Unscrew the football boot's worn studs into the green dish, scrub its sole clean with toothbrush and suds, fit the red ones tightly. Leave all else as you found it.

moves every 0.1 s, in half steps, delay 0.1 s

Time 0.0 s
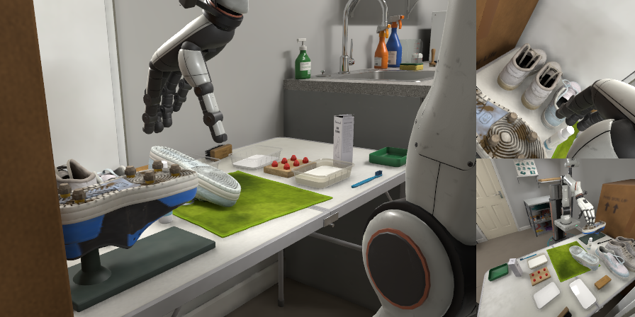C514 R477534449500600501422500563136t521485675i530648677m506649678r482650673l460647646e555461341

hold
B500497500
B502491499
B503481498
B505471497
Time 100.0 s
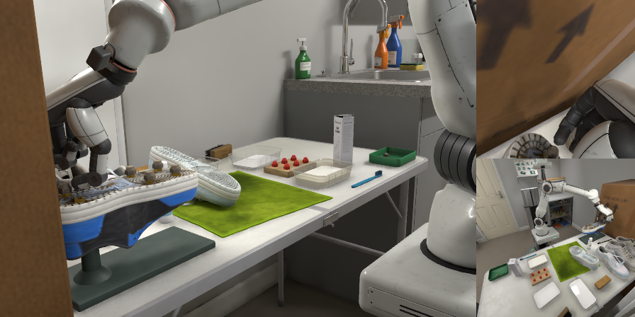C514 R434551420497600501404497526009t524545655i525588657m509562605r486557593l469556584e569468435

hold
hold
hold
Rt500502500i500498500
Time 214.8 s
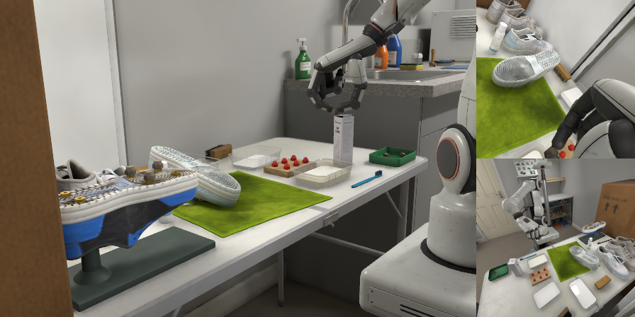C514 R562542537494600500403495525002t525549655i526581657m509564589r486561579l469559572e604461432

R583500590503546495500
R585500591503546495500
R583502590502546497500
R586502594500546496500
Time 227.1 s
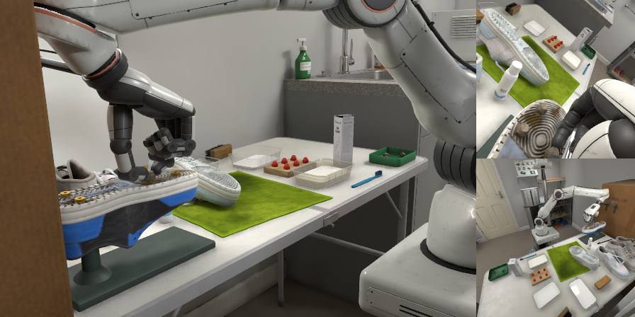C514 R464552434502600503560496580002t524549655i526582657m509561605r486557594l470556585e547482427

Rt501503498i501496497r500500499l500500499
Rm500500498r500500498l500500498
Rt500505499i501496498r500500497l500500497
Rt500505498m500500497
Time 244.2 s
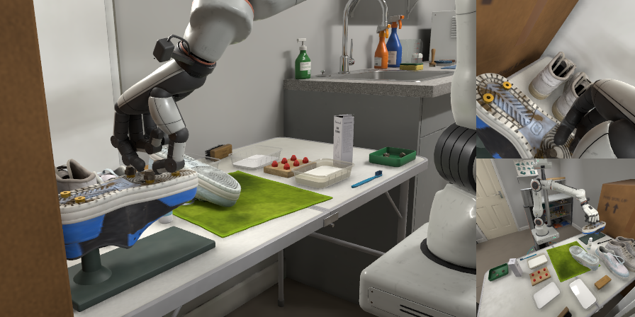C514 R464550435497600501420497560008t524545654i525588657m509561605r486558594l470556584e593461439

R504500498503594499500
R503500499502594497500
R501500498502594497500
R502504497502592497500
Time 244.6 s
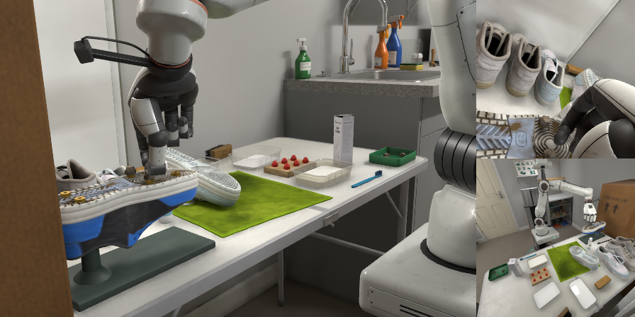C514 R464549434497600503477496597008t524545654i525588657m509561605r486558594l470556584e575466432

R503508495499588497500
R502510497499582497500
R501510498499572497500
R501510498499546497500
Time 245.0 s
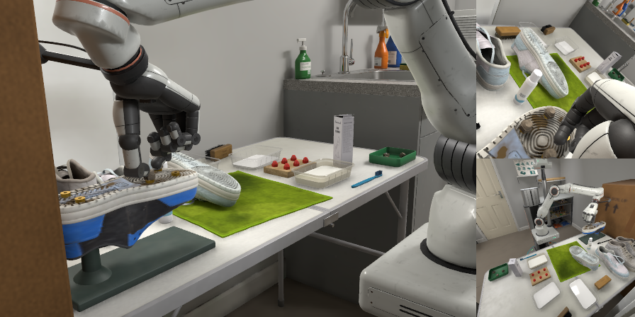C514 R465550434500600504542497591008t524545654i525588657m509561605r486558594l470556584e554477427

R501504498499518497500
R503500499
hold
hold
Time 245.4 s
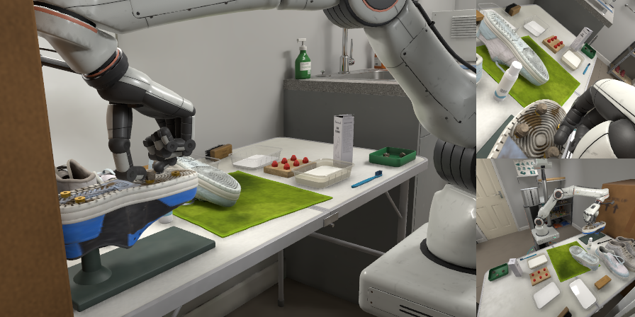C514 R464551433502600504560496580008t524545654i525588657m509561605r486558594l470556584e548482427

hold
Rt500504500i501496500
Ri501495500
Rt500504500i501495500
Rt500503500i500495500
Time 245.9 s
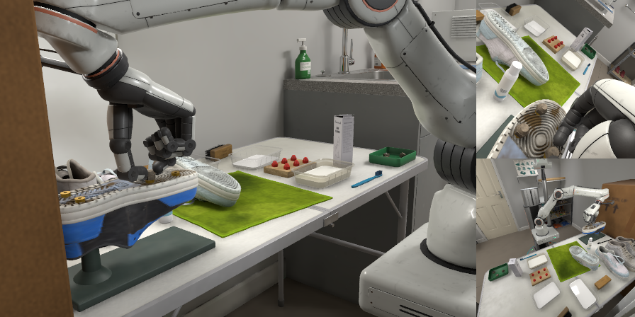C514 R464551433502600504560496580004t525548654i526585657m509561605r486558594l470556584e548482427

Rt500499500i500495500
Ri500499500
Rt500502499i500497498m500500499r500500499l500500499
Rm500500496r500500497l500500497
R502498501500490500500t500504499i501496498r500500496l500500496
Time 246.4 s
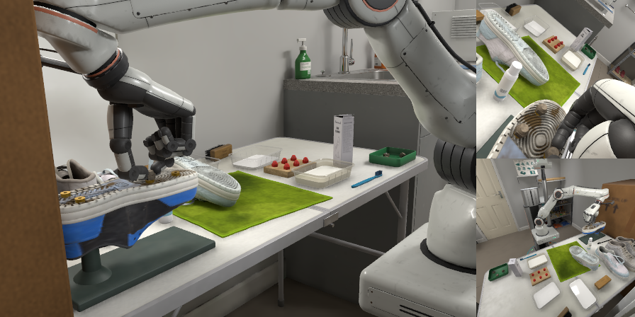C514 R465551433502600504560496580001t524549654i526581657m509561605r486558594l470556584e548482427

R503498502500466500500i501495498m500500496r500500496l501501496
R502498504500442500500t501505498m500500496r500500496l501501497
R502498504500426500500i501494497m500500496r500501496l500501497
R502498504499416502500t501506497m500500496r500501496l500501497
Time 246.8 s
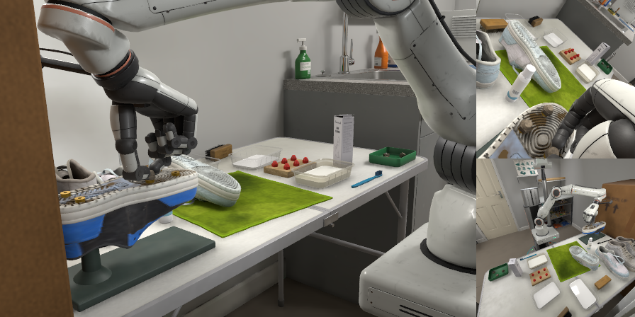C514 R465551434502600504539496592001t524549655i526581657m509562599r486558588l470557579e554477427

R502498504499412502500t501507497i501493497m500501496l500501497
R501498503499408502500t501508497m500501497r499501497
R501498503499410502500i502492497m500501497r499501497l500501498
R501498503499408502500t501509497i502491496m500501497l500501498
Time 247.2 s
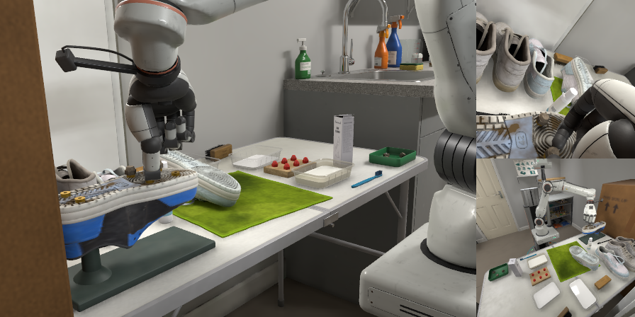C514 R464551434500600503466497594001t524549655i526581657m509563594r486559583l469558575e579464434

R499498502501410503500t501509496m500501497r500502497
R499500502501412503500
R500500500499422502500
R500500500497434501500t502509496m500500498r500501499l500500499
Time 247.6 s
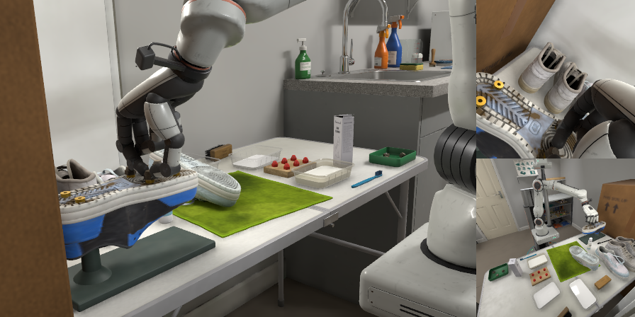C514 R464551435498600503419497558002t524550655i526581657m510564591r486561581l469559574e592461439

R500500500497446501500
R503500499499454502500
R503500499499460502500
R501500498499462502500
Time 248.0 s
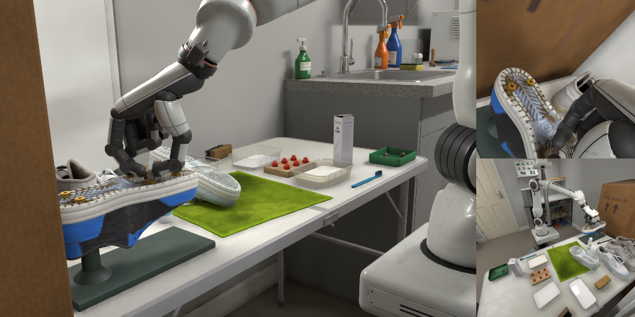C514 R463551435497600502401497515001t524550655i526582657m510564589r486561580l468559573e598460441

R501500498497464501500
R501500498497466501500
R501500498497466501500
R501500498498464499500
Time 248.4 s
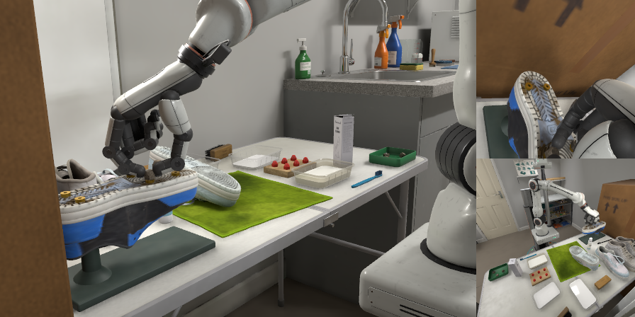C514 R463551435496600501400496491001t524550655i526581657m510564589r486561580l468559573e597460441

R501500498498460499500
R501500498498456499500
R501500498498452499500
R501500498498448499500
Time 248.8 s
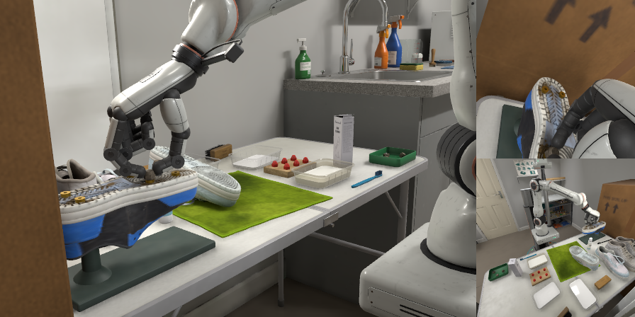C514 R463551435497600500408497461001t524550655i526581657m510564589r486561580l468559573e593461443

R502500497498440499500
R502500497498432499500
R502500497498424499500
R502500497498420499500
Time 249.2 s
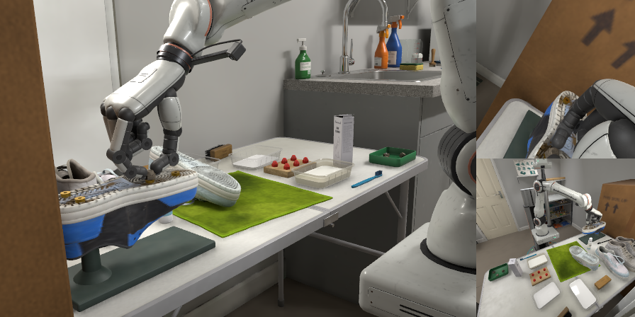C514 R462551434497600499439497421001t524550655i526581657m510564589r486561580l468559573e577465447

R502500497499424497500
R504500498498438496500
R504500498498464496500
hold
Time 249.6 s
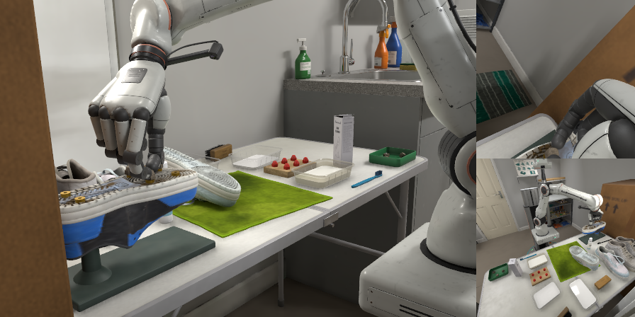C514 R462551434498600497483497401002t524549655i526581657m510564589r486561580l468559573e564470449

hold
R504498500501500498500t502507497i501494497
R504496500501504498500t500502499i500498499
R504492500500530500500t500499500i500501500
